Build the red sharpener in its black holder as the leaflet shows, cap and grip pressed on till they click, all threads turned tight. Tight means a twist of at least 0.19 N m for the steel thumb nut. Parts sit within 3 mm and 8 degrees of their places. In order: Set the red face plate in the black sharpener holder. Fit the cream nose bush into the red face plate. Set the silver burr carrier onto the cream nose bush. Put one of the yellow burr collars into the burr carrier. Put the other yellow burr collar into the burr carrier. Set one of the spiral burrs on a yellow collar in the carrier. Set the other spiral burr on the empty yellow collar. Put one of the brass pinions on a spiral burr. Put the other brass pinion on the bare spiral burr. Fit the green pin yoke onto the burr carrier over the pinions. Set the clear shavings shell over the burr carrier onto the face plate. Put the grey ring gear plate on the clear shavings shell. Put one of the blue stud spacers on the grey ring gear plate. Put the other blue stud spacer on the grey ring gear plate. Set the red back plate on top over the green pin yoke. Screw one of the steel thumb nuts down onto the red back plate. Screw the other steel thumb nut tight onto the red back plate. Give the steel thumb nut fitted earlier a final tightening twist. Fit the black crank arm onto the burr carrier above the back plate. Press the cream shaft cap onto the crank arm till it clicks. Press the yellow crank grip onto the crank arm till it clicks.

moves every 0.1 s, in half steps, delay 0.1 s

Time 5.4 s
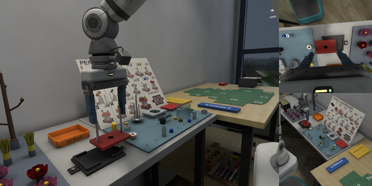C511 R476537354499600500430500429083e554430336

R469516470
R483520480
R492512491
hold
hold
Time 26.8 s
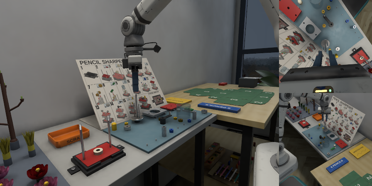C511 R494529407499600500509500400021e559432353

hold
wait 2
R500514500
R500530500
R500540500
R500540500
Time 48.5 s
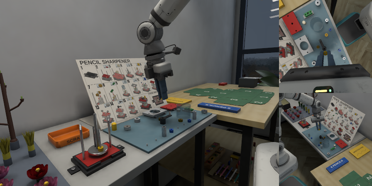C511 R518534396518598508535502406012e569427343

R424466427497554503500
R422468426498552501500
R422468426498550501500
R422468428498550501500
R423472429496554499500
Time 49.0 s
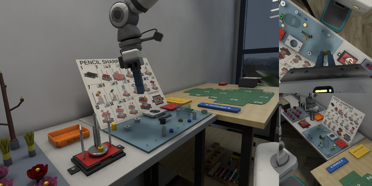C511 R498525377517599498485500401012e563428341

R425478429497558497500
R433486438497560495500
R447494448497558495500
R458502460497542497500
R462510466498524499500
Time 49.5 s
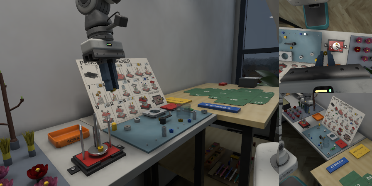C511 R479519360516598487437500422012e553431339

R466518469498510499500
R469526472
R473536477500500500500
R479544481
R486548485
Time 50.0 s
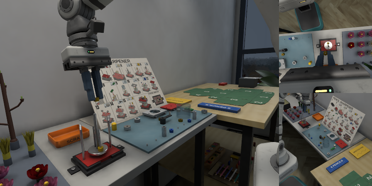C511 R470525352516598484429500429012e545435339

R492550491
R497546497
R498538499
R500522500
hold
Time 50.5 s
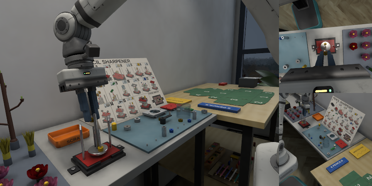C511 R468537350515598484429500429012e539438339

hold
hold
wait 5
R500506500
R500512500
R500516500
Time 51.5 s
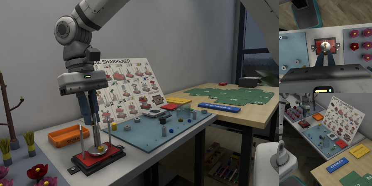C511 R468539350515598484429500429012e538439339

R500520500
R500532500
R500542500
R500546500
R502546501
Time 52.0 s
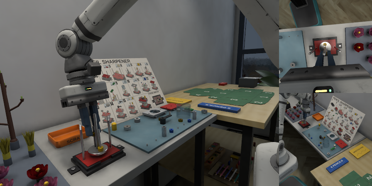C511 R468547350515598484429500429012e535441340

R500534500
R500522500
hold
hold
R500500500
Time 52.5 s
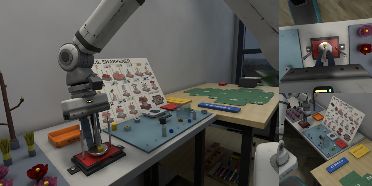C511 R468554350515598484429500429012e532443341

hold
R500500500500500500510
hold
hold
hold
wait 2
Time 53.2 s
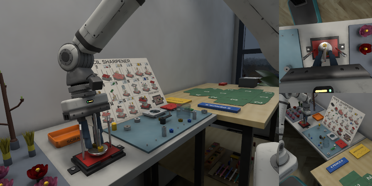C511 R468554350515598484429500429022e532443341

R500476500
R500448500
R502422501
R502410501500500500506
R511408505
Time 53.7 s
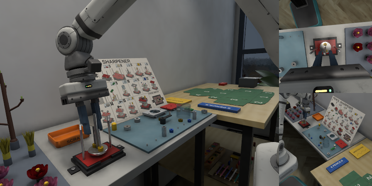C511 R468542350515598484429500429022e536440340

R526418512502500501500
R553458525505500506500
R577502536508500509500
R590528542510500509500
R589534544510500507500
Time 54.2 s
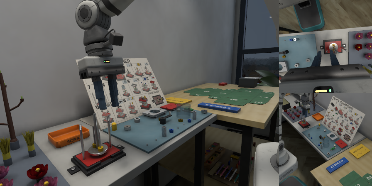C511 R481531356510599489429499429028e551432338

R588536541508500507500
R588536541508500509500
R588536541508500509500
R584534540508500507500
R571534534508500507500
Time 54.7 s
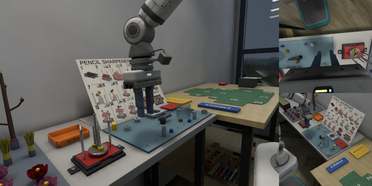C511 R505541367503600496429499429028e568426337

R556532528508500507500
R538530518
R522528511
R509518505
hold
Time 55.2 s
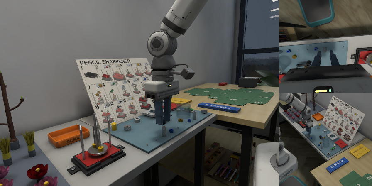C511 R516549372499600500429500429028e573425338

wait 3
R500500500
hold
hold
R500518500
R500536500
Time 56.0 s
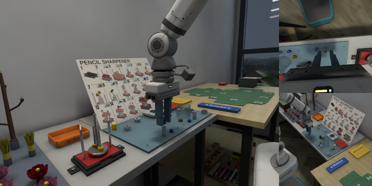C511 R516550372499600501429500429028e572425338

R500538500
R500528500
R501516498
R500506500
hold
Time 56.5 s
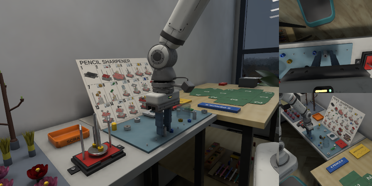C511 R516557372499600501429500429028e567427341

R502498501500500500472
hold
R500500500
hold
hold
hold
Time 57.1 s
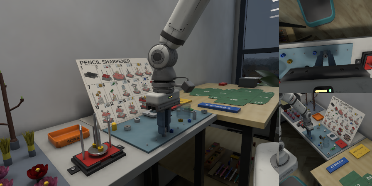C511 R516557372499600501429500429014e567427341

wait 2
R500482500
R499460498
R490436493
R479422487
R459420475
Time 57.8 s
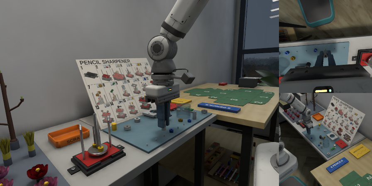C511 R516549372499600501429500429014e572425338

R444428464
R428444455
R421458449
R416468445
R416472447
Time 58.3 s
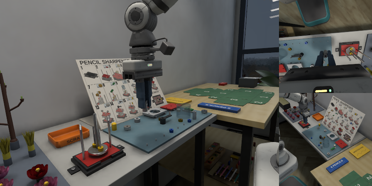C511 R500532362500600501429500429014e573424333

R419478450
R425486452
R439496460
R451506468
R463520476
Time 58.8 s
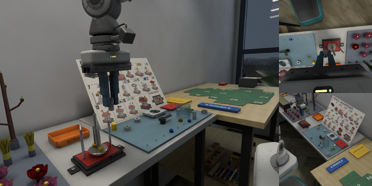C511 R479527349500600501429500429014e561428332

R472532481
R485536489
R493532496
R500520500
hold
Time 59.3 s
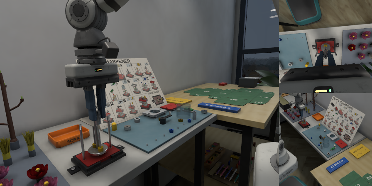C511 R473535345499600500429500429014e552431332

hold
hold
R500500500
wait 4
R500504500
R500510500
R500514500
